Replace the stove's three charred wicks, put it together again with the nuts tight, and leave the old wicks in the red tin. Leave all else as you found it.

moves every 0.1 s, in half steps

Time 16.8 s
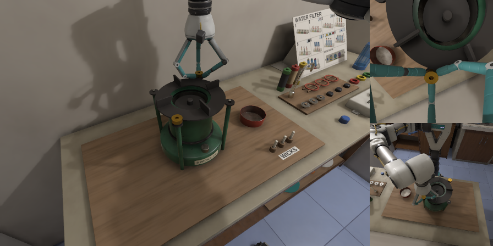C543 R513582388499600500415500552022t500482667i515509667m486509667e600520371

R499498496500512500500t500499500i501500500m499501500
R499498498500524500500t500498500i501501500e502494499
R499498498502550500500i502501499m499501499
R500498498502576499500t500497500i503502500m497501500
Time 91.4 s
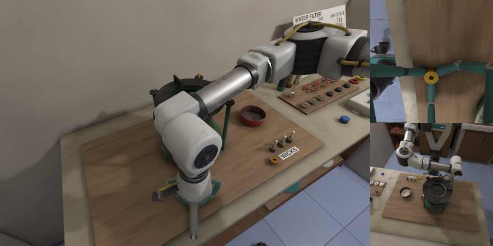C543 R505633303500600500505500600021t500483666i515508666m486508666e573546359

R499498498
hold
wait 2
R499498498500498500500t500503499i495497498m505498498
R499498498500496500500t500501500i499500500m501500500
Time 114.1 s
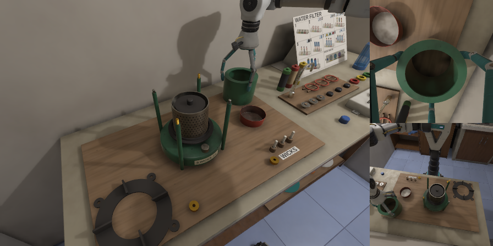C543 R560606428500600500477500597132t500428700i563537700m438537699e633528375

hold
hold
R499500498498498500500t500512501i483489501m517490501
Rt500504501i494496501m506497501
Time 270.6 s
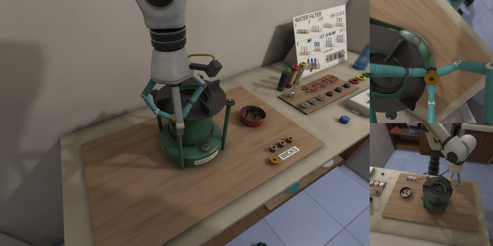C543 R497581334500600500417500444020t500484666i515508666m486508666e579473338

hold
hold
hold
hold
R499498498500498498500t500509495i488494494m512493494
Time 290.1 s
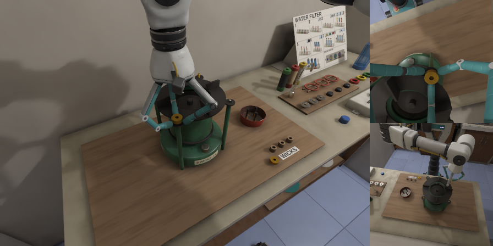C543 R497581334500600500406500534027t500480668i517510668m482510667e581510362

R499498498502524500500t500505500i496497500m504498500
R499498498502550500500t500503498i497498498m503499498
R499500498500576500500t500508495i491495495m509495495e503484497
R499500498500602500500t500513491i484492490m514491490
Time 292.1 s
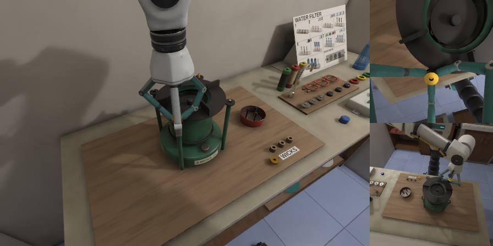C543 R497582334500600500587500451020t500484666i514508666m485509666e582491354

R499496498500630500500
R500496498500630500500
R499496498500630500500
R499496496502630500500e494464472
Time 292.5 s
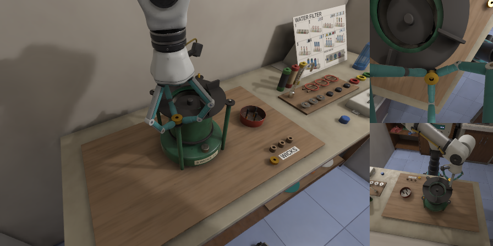C543 R497582334500600500527500404020t500484666i514509666m485509666e582485350

R499496496502630500500
R499496498502630500500
R499496498500630502500
R499496498500630502500e492464463
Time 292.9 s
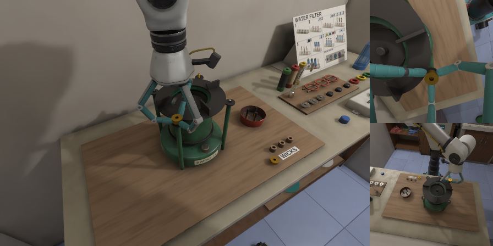C543 R497582334500600501452501412020t500484666i514509666m486509666e580479345

R499496498500622500500
R499496498500586500500
R499496498500546500500
hold
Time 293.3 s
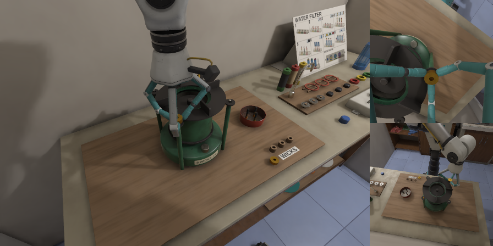C543 R497582334500600500412500452020t500484666i514508666m486509666e579474339

hold
hold
R499496498500496500500t500509496i487494494m511492494
R499496498500494500500t500503498i495498498m504497498
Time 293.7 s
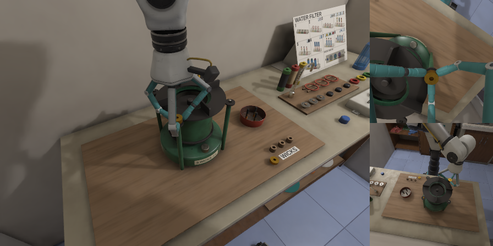C543 R497582334500600500412500453020t500484666i514509666m486508666e579474339

R499496498500486500500t500499500i500500501m500500501
R499498498500476498500i501500500m499501500
R500498498500452498500t500499499i501501499m499501499
R500498498500424498500t500498499i501501499m498501499
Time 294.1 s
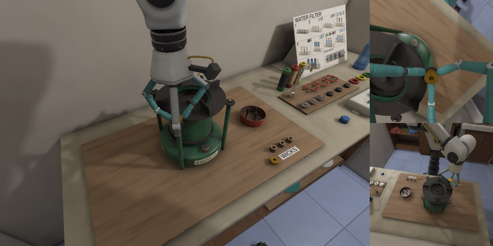C543 R497582334500600500419500441025t500481666i517510667m484510667e580475340

R500498498500398500500t500497499i502501499m498501499
R500498498500382500500t500498500
R499500496500374500500t500499501i502501500m499501501
R499498496500372498500m499501501
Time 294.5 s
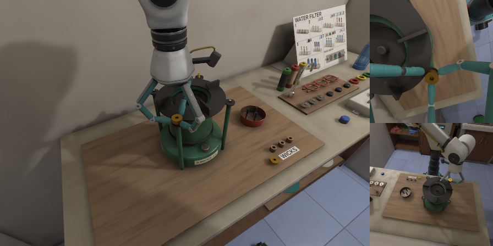C543 R497582334500600500472500404030t500478666i519511666m482511666e581481347

R499498496500370498500t500499501i501500501m499501501e502536527
R499498498500370500500t500499501i501500501
R499498498500370500500
R499498498500370500500
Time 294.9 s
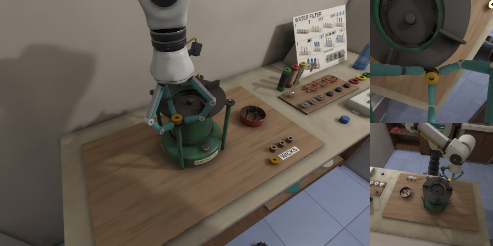C543 R497582334500600500547500412032t500477667i520511667m481511667e582487351

R499500496500370500500
R499500496500370500500
R501498496502370500500e500530516
R500498498502370500500
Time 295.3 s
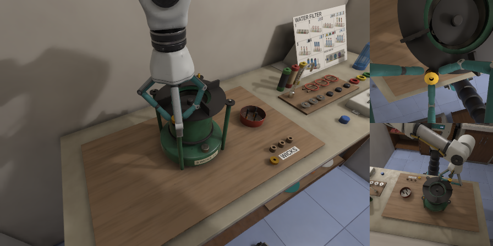C543 R497582334500600500596500471032t500477667i520511667m481511667e582493355

R500498498502370500500
R499498498500370500500
R499498498500370498500e497528512
R499498498500370498500
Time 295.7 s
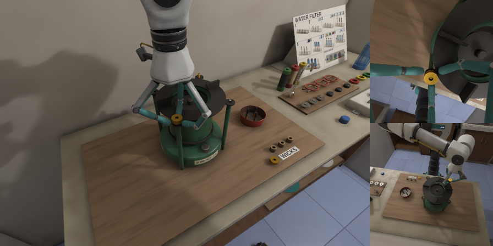C543 R497582334500600500589500546032t500477667i520511667m481511667e582498358

R499498496500368498500
R499500496500368500500
R500500498500370500500
R500498498500370500500e500522508
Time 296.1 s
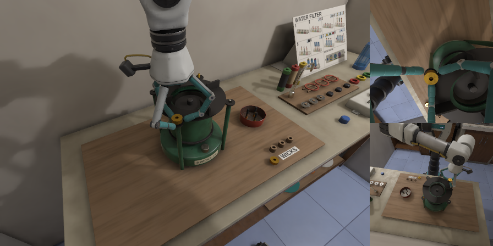C543 R497582334500600500530500595032t500477667i520511667m481511667e582503360

R501498496500370500500
R499498496500370500500
R499498498500370500500
R499498498500370498500
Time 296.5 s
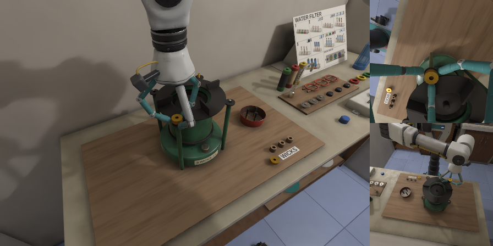C543 R497582334500600500454500589032t500477667i520511667m481511667e582507361

R499498498500370498500
R499498496500376498500e495514503
R499500496500412500500
hold
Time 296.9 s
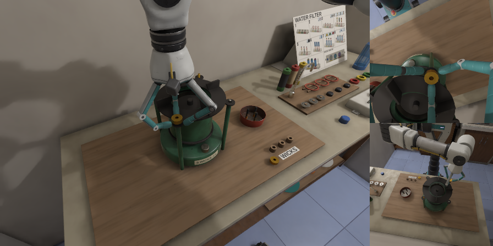C543 R497582334500600500407500537032t500477667i520511667m481511667e581510362

hold
hold
hold
Rt500503500i498499500m502498500
R500498498500506500500t500505500i496498500m504497500
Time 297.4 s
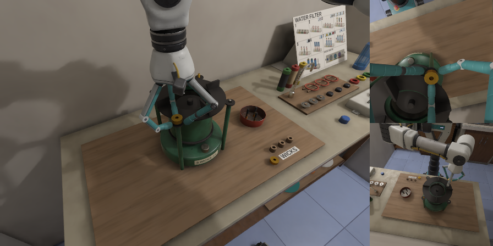C543 R497582334500600500405500531031t500478667i519511667m481511667e581510362

R499498498500512500500t500505500i496498500
R499498498500524500500t500505500i496498500m504498500
R499498498502548500500t500502499i497499499m503499499
R499498498502576500500t500508495i491495495m509495495
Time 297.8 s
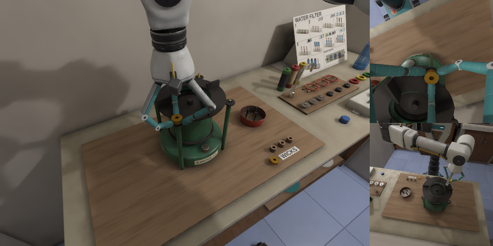C543 R497582334500600500410500544024t500482668i517509668m485509668e581509362

R499498498500604500500t500513491i485492490m514491491
R499498498500620500500t500514491i483491489m515490490
R499496498500630500500i484491491e503478495
R499496498500634500500
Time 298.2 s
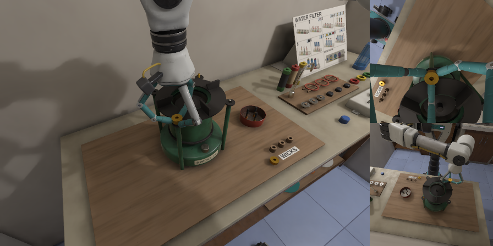C543 R497582334500600500456500590021t500484666i515508666m486508666e581507361

R499496498500634500500
R499496498500634500500
R499496498500634500500
R499496498502634500500e504472491
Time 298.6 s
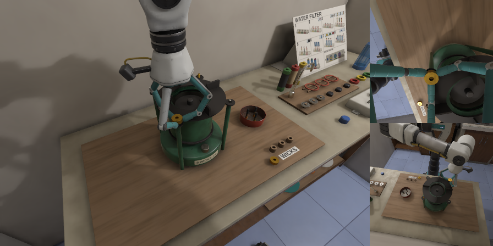C543 R497582334500600500534500594020t500484666i515509666m486508666e581503359

R500496498500634502500
R500496498500634500500
R500496498500636500500
R499496498500636500500e499470485
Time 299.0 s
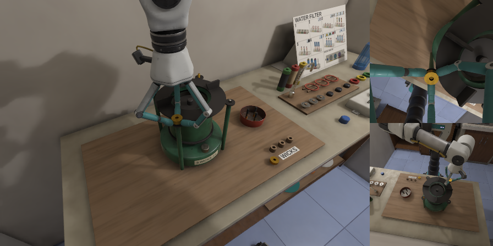C543 R497582334500600500591500540020t500484666i515508666m486508666e582498358

R500496498502634500500
R500496498500634500500
R500496498500634500500
R500496498500634502500e500466482
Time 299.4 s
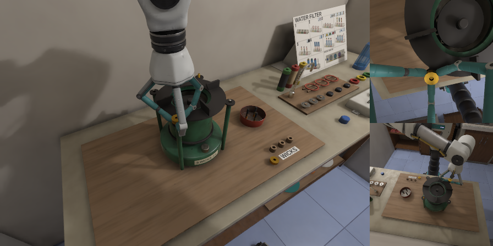C543 R497582334500600500593500462020t500484666i515509666m486508666e582493355

R500496498502634500500
R500496498500634500500
R500496498500634500500
R500496498500634502500
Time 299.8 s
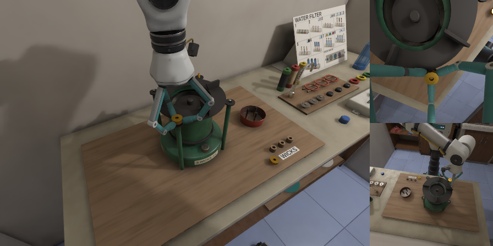C543 R497582334500600500537500407020t500484666i514509666m485508666e582487351

R500496498502634500500
R500496498500628500500
R500496498500590500500e495474478
R500496498500548500500
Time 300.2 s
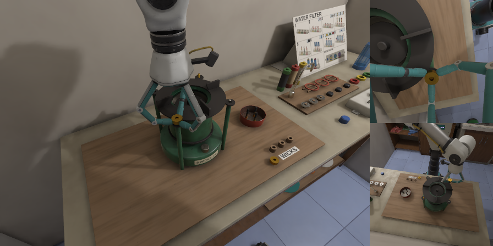C543 R497582334500600500465500406020t500484666i515508666m486509666e581481347

hold
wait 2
Rt500512494i485491491
hold
Rt500506497i492495496m508495496
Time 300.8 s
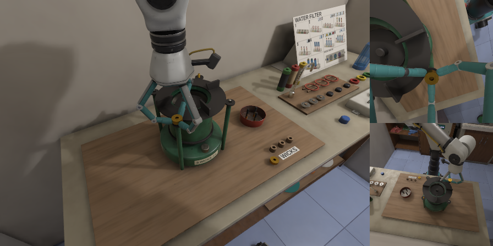C543 R497582334500600500459500409021t500484666i515509666m486508666e581480346

R499496498500496500500t500500499i499500500m501500500
R499496498500490500500t500499500i501500500m499500500
R499498498500484500500t500499500i501500500m499500500
R501498496500464500500t500498500i501500500m499501500
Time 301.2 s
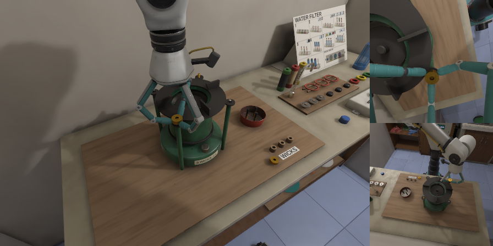C543 R497582334500600500465500406025t500482666i517510667m484509667e581480346

R501498496500438500500t500497499i501501499m498501499
R501498496500414500500i502501499m498502499
R499500498500404500500t500499500m499501500
R499498498500400500500m499501501
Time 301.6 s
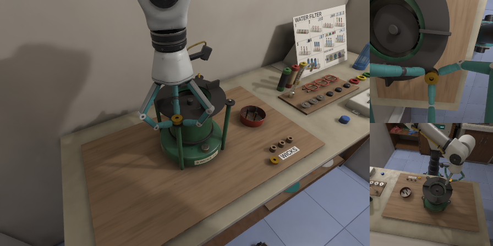C543 R497582334500600500514500401030t500479666i519511667m482511666e581484349

R499498496500398500500t500499501i501500501
R499498496500416500500m499500501
R499498498500448500500t500499501
Rt500499501
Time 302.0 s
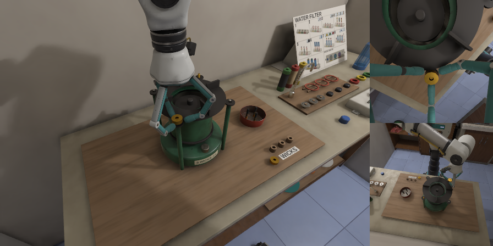C543 R497582334500600500555500417032t500478667i519511667m481511667e582489353

hold
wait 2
Rt500505500i496498500m504498500
hold
Rt500505500i496498500m504497500
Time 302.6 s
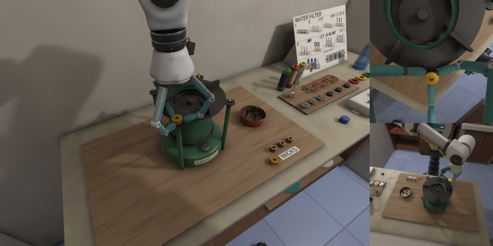C543 R497582334500600500556500417025t500482667i517510667m483510668e582489353

Rt500501500i496497500m500500499
Rt500505497i494497496m506496496
Rt500510494i488493493m513493493
Rt500510494m513493493
hold
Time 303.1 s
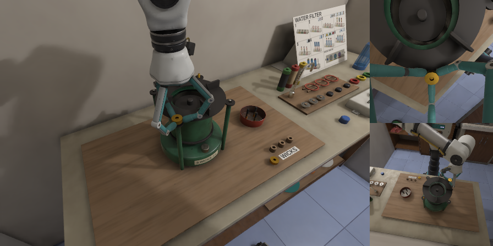C543 R497582334500600500556500417021t500484666i515508667m485509667e582489353

R501498496502522500500m511493494
R501498496502564500500e497480485
R501496496500602500500i489495494
R501498496500622500500
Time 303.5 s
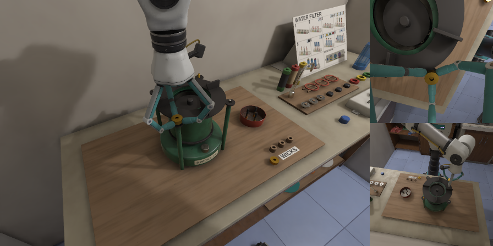C543 R497582334500600500520500402021t500484666i515507667m486510667e582486351

R499498496500616500500
R499496496500598500500
R499496496500568500500i486498494m510490494e496480483
R499498498500538500500t500510495i484497492m510488493
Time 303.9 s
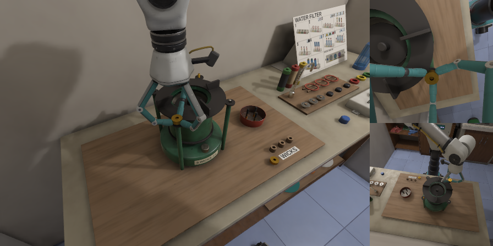C543 R497582334500600500466500406021t500484666i516506667m487511667e581482347

Rt500512494i482497491m511486492
Rt500512493i481496490m512486491
Ri481497490m512486491
hold
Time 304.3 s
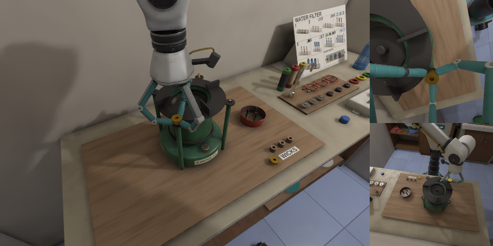C543 R497582334500600500463500407020t500484665i516506666m487511666e581481346

R499496496t500506497i490498496m506492496
R499496496500498500500t500500501i500499500m501500500
Rt500499500i501500500m499500500
R500496498500496500500t500499499i501501500m499500500
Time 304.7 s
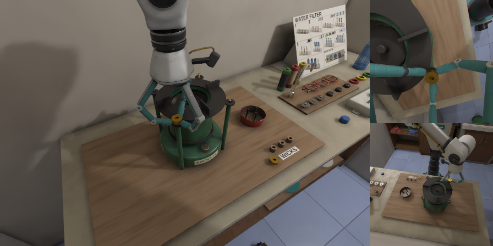C543 R497582334500600500464500407024t500482667i518506667m486512667e581481346

R501486496t500499499i501501500m498500500
R501468496t500498500i501502500m498501500
R509444496502494500500t500493501i504504500m493502500
R525422498502486500500i504504500
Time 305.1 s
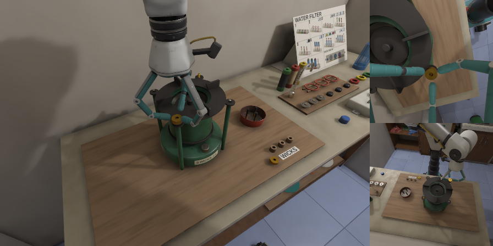C543 R497576334500600500467500406034t500477667i521510667m481513667e582479346

R551422500500474500500i502503500m496500500
R574442501500464500500
R590470503500458498500i500501500
R594488502500454498500
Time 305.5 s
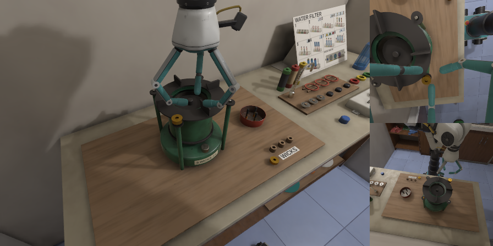C543 R510567335499600501487500401037t500475667i522512667m478513667e595474348

R597498500500454498500
R597508500500454498500
R597516500500454498500t500500501e588510529
R597522500500452498500
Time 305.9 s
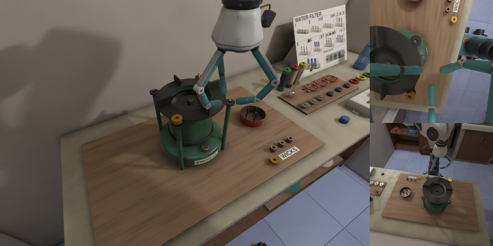C543 R527569335499600501516501401038t500475667i522512667m478513667e610475354

R597524500500452498500
R597524500499454498500
R596528502499454498500
R596534502500454498500
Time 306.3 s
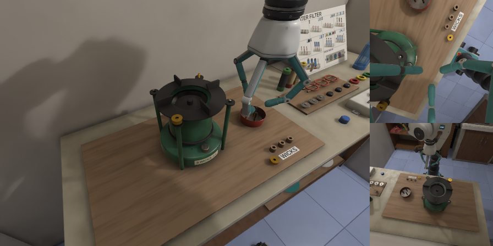C543 R544573336500600500543500410038t500475668i522512667m478513667e626479358

R590552501500456498500
R581578499500460500500e567550522
R566602499500468498500e547552526
R556618499500474498500e528558527
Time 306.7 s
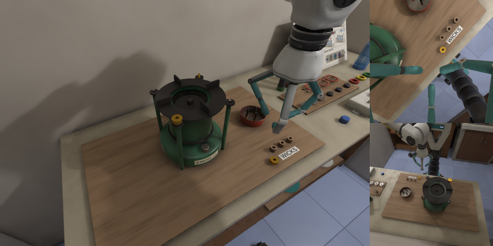C543 R558588337500600500562501422038t500475668i522512667m478513667e638487362

R546624499500478498500e515564530
R540626497500480500500e508564529
R537626499500482500500e504566528
R535624498500482500500e509586531
